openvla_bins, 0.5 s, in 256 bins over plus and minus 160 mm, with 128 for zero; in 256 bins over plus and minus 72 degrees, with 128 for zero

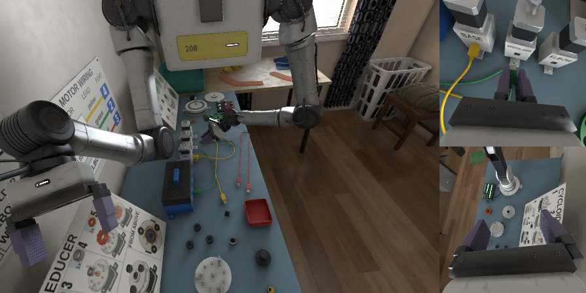R -217 135 310, 38 92 -8, -91 36 -20, 94. L -72 -35 1033, -76 57 32, -16 -64 75, 15. Base. Camera 1480, -5 -75 -66

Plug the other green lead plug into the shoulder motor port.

128 128 128 128 128 128 255 115 134 133 128 131 131 0 128 128 128
